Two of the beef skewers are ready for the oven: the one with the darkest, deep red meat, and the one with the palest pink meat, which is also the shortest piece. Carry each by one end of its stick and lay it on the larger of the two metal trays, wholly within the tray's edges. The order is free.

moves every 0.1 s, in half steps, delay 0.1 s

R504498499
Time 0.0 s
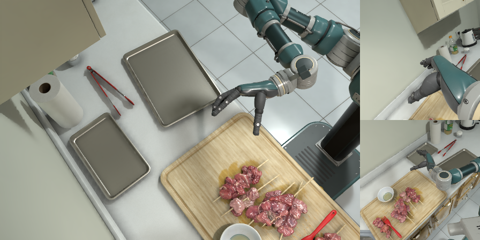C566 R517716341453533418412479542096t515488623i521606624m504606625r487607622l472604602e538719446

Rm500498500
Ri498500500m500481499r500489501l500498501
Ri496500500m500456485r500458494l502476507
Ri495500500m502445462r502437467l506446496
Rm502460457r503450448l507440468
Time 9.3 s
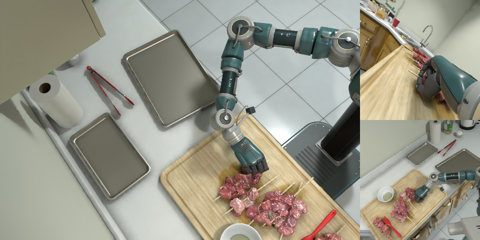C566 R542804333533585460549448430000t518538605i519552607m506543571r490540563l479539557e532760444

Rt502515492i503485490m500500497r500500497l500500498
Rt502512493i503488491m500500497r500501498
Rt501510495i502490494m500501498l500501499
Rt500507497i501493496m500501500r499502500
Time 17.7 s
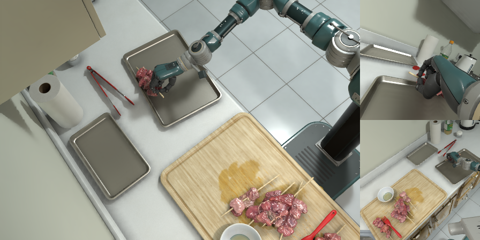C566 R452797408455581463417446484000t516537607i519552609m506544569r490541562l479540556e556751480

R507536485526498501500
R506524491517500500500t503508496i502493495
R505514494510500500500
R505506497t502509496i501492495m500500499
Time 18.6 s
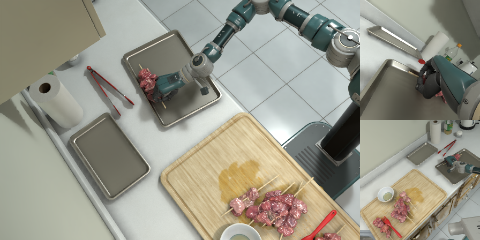C566 R453807405454587480418450472000t517538606i519551609m506544568r490541561l479540555e552752476

R503496500t503512493i503488491r500500499
hold
R503496500t503513492i503487490m500500499l500501499
hold
Rt503514491i503486489r500501499
hold
R506494501t503515491i503485488m500501499l500500499
R508486504496500498500t504516491
R514480510493496497500
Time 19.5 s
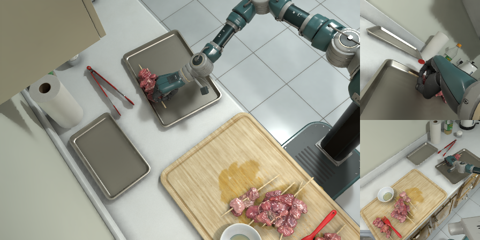C566 R453807406454587480418450472000t517538606i519551609m506544567r490542560l478541554e552751476

R523480515492492499500t504517490i504484487m500500499r500500499
R530486521494490499500
R532494521497490500500t504518489i504483486l501500499
R530504521503492500500
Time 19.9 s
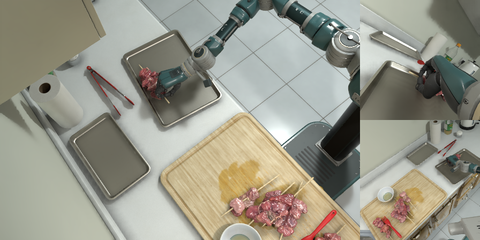C566 R457804408457586473418450471000t517539606i519551609m506544566r490542559l478541553e557751480

R524512517507492503500t505518489i505482485m500500499r499500499
R518514512508494504500
R512512506507496503500t505519488i505481484l500501499
R507506503504498502500t505520487i505480483m500500499r500501499
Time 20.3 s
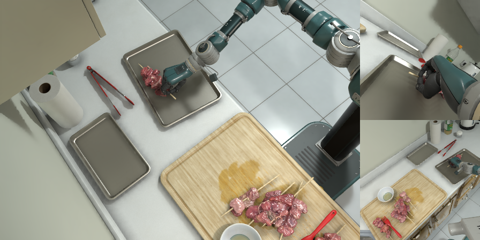C566 R461806412457586474421450465000t516539606i519551609m506544565r490542558l479541553e561751484

hold
hold
Rt505521486i505480482r500500499
Rt506522485i506479481m500500499
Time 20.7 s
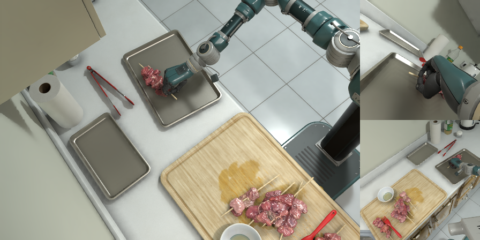C566 R462807413457586474422450463000t516539606i519551609m506544564r490543557l478542552e561751484

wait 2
Rt505520487i505481483l500500499
Rt502509496i502491494l500500499
Rt500499500i500500501l500500501
Ri500501500l500500501
Rt501498500i500502500
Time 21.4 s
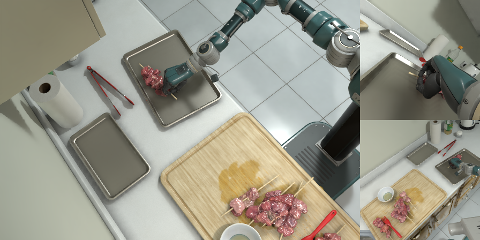C566 R462807413457586474422450463000t516538606i519552609m506544563r490542556l478542551e561751484

Rt501498499i500502499
Rt500495501i499505500m500500501r500500501
Rt500490500i499512499m500499505r500499504l500500502
Rt501493500i499510499m500500506l501498505
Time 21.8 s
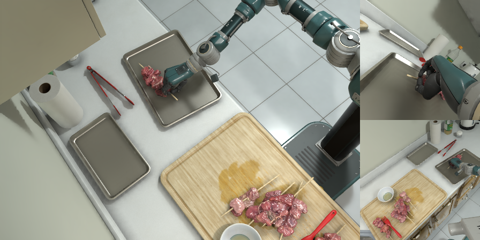C566 R462807413457586475422450463000t517535606i519555609m506544563r490542557l478541552e561751484

Rt501498500m500500506r500497504l501499503
Rm500500506r500498504
Rt500501500l500500502
Rm500500503r500500502
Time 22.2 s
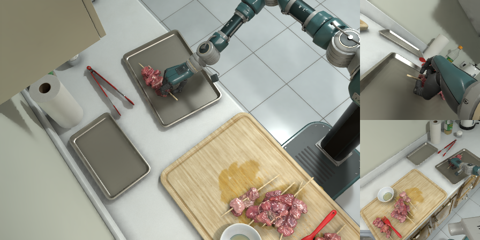C566 R462807413457586475422450463010t518529607i518565608m506544571r490540562l478540556e561751484

Rr500500502
Rl500500502
hold
R508480501498502501500r500501501
R513456505494502502500l501499501
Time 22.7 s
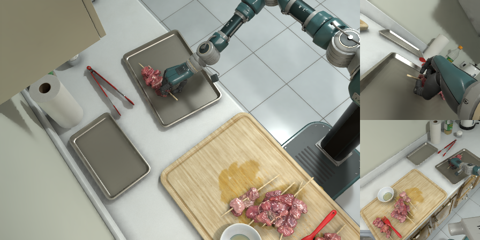C566 R462807413457586475422450463010t517529606i518565608m506544574r490539565l478540559e561751484

R514428500485500503500
R510410486475500506500
R514418461470490507500
R524440434472476505500
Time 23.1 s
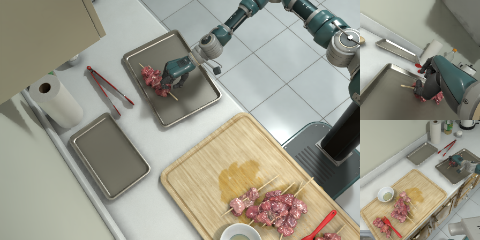C566 R464793412454582466423444470010t517529606i518565608m506544574r490540566l479539560e566750487

R533460420477468502500
R537470414480466500500
R539478413482466498500
R539482413483464500500
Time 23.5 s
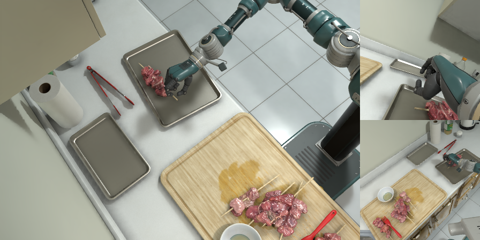C566 R470783395463573443430438465010t517529606i518565608m506544574r490540566l479539560e563749485

R543484413486462498500
R548486412490460497500
R553488416495460496500
R555488419499462498500
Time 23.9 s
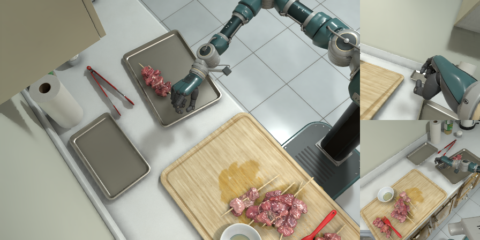C566 R479780376481567429440434454010t517529606i518565608m506544574r490540566l479539560e557750480

R559488421503462500500e462504468
R563488423504460502500e463498465
R564488427508460504500
R565492429511462505500
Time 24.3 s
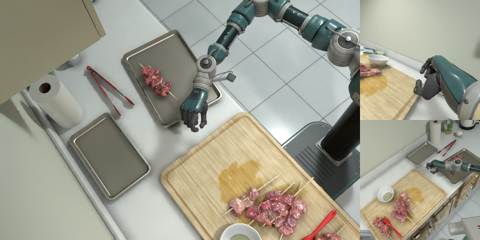C566 R492778359503568427456435438010t517529606i518565608m506544574r490540566l479539560e549752473

R565492433510462507500
R568494434510462507500
R567494435511464509500
R569494435511464512500
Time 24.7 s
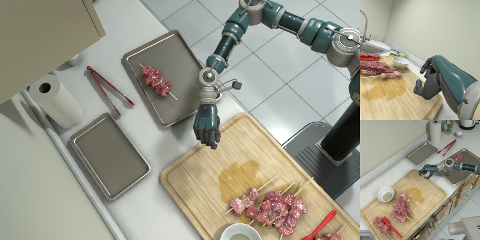C566 R506777345519574435478439424010t517529606i518565608m506544574r490540566l479539560e542751463

R572494439510464515500
R570494440510466515500
R571496442512466516500
R573496440512466516500
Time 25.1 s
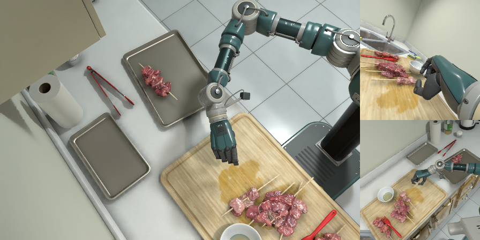C566 R521776332527581448505445417010t517529606i518565608m506544574r490540566l479539560e535749451

R574496442511466519500
R574498442510468520500
R574498445507468520500
R570498450505470521500
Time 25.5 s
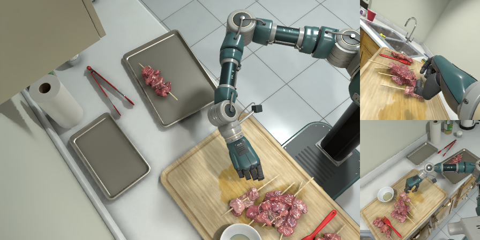C566 R536776320527588462533454417010t517529606i518565608m506544574r490540566l479539560e530744436

R555498460504478516500
R539498475503486510500
R521498488502492506500
R509498496
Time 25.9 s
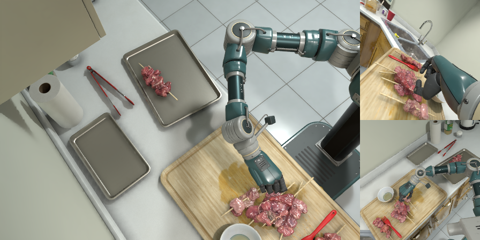C566 R547776312522592469552462423010t517529606i518565608m506544574r490540566l479539560e528741424

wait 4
R503500498
hold
hold
hold
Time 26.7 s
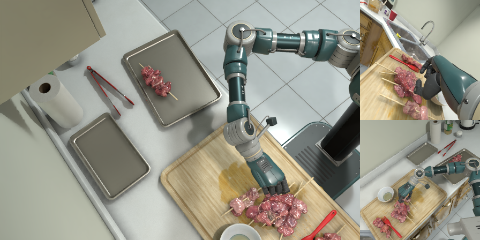C566 R548776311522593469553463424010t517529606i518565608m506544574r490540566l479539560e528740423

R500516507
R496536515
R494560522
R493574525
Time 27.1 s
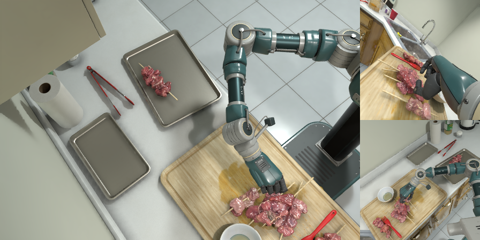C566 R547782313522593469553463424010t517529606i518565608m506544574r490540566l479539560e528742424

R495580523
R494576519500502500500
R498558511
R500538507
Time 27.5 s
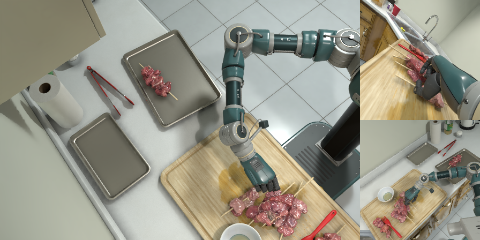C566 R545798318522593469553463424010t517529606i518565608m506544574r490540566l479539560e528750429

R501516502
R503504500
hold
hold
R503510498498500501500
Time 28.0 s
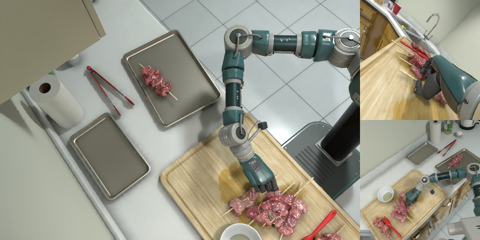C566 R545801319521593469552463424010t517529606i518565608m506544574r490540566l479539560e528753429

R504520495498502501500
R505520494500502503500
R505514494
hold
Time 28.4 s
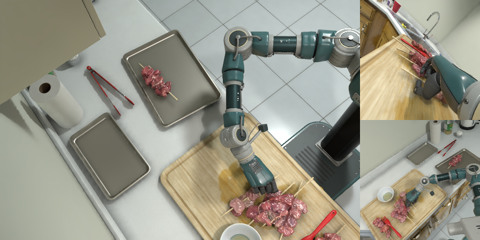C566 R545805318520593468552463423010t517529606i518565608m506544574r490540566l479539560e528754429

R503502500
Rt500503500i500497500
Rt500505500i500495500
Ri500495500
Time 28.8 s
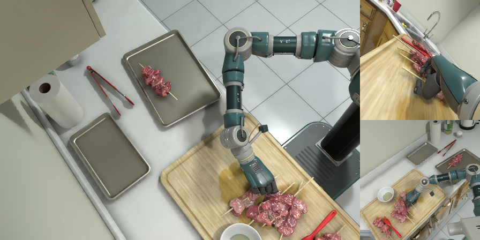C566 R546806318520593468552463423008t517531606i518563608m506544574r490540566l479539560e528755428

Ri501494500
Ri501494500
Rt500501500i501494500
Rt500502500i501494500
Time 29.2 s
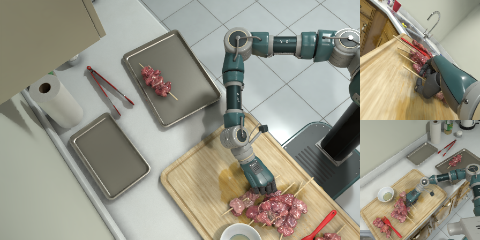C566 R546806318520593468552463423000t517535607i519556608m506544574r490540566l479539560e528755428

Rt500503500i500496499
Rt500499499i500499499
Rt501508495i502492494m500500499r500500499l500500499
Rt502517489i503484488m500500497r500500497l500500497
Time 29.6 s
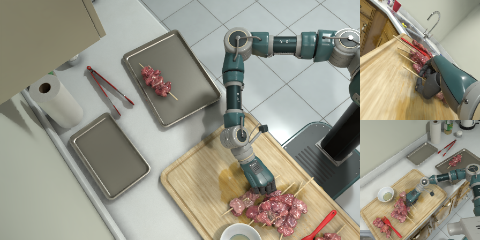C566 R546806318520593468552463423000t517535606i519553608m506544574r490540566l479539560e528755428

Rt503522485i503480484l501500497
Rt503521486i501482485m500500497r500500497
Rt504519487m500500497r500500497l501501498
Rt504519487i504481484m500500497l500500498
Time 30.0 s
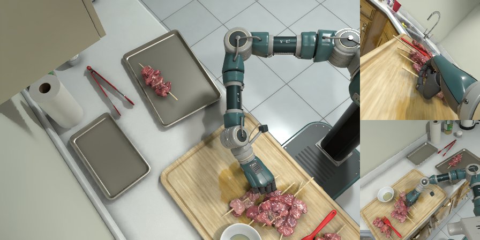C566 R546806318520593469552463423000t517538605i520551607m507544570r490540562l479539557e528755428

Rm500500497r500500497l500500498
Rm500500497l500500498
Rm500500497r500501497l500501498
R502492499499500496500
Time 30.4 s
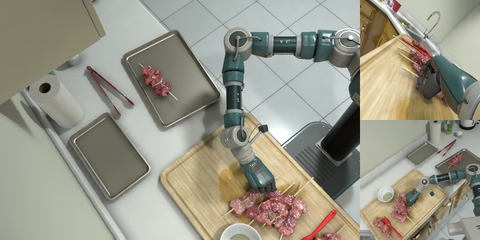C566 R546806318520593469552463423000t516538605i519551608m507544566r490540559l479540554e528755428

R502484499500500490500t505519487m500500497r500501498l500501498
R499472498502502479500
R498462497503502470500
R498454497504502465500m500501499r499501499l500501499
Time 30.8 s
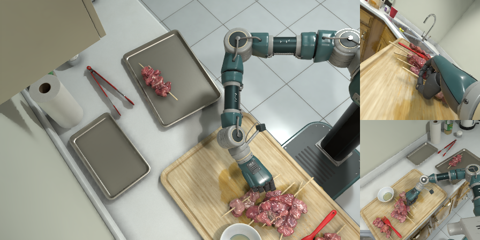C566 R545802318530590469547458422000t517538605i519551608m507544563r490541557l478541552e528755428

R498450497506502464500
R498448497506504464500e499498491
R496446498504504465500r500502499e497494490
R495444496504506465500
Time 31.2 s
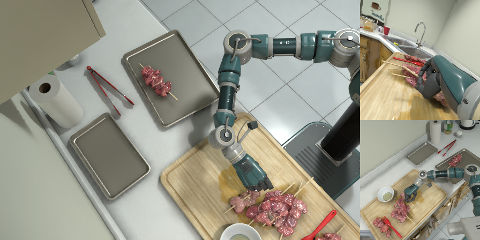C566 R545791317553580472533450420000t517538605i519551608m507545563r490542556l478542551e528756426

R495440496506508464500
R493428497506508464500
R493416500506508467500
R492408506503508470500
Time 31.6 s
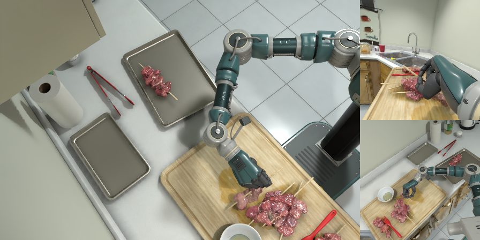C566 R544776316571565472514448416000t517538605i519551608m507545563r490543556l478542551e528754426

R494408509503508476500
R497428507501506484500
R501454504501504492500
R501478502
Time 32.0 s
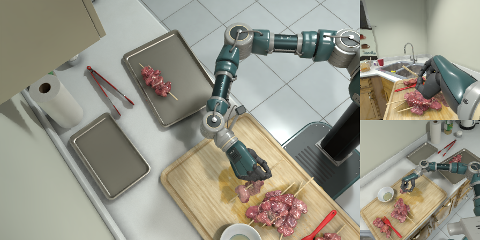C566 R542759318578554469502448415000t517538605i519551608m507545563r490543556l478542551e528750428

hold
hold
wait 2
R497500510500502500500
R486498522500508500500
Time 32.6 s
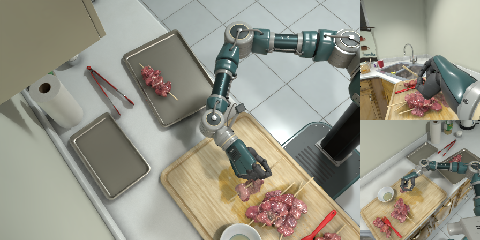C566 R542757318579553469501448414000t517538605i519551608m507545563r490543556l478542551e528749429

R471498545498516501500
R458496565500522503500
R445498581501528502500
R441496589500532500500
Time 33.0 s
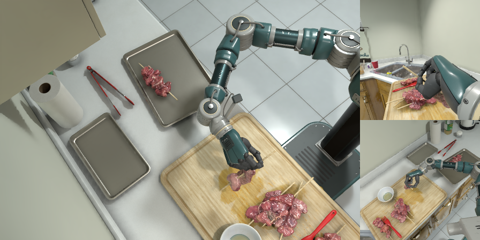C566 R536757326575553461492448415000t517538605i519551608m507545563r490543556l478542551e530749440

R439498593500532500500
R437498594501532502500
R437498594501532502500
R440496595500532500500
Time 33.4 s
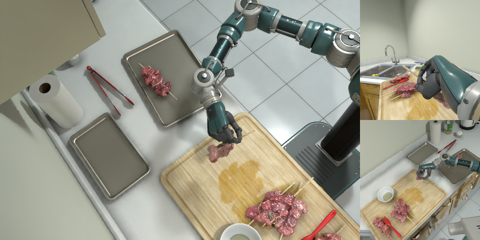C566 R521757345563554444472449419000t517538605i519551608m507545563r490543556l478542551e539749459

R443498595500534500500
R443498595501534502500i505481482
R444498597503532500500
R444498597502532499500
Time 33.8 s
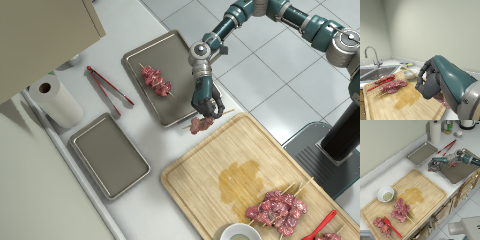C566 R507757365548554430453449428000t517538605i519551608m507545563r490543556l478542551e550749474

R447500597500534500500
R451500599501534502500
R452498601501534502500
R455500601500534500500
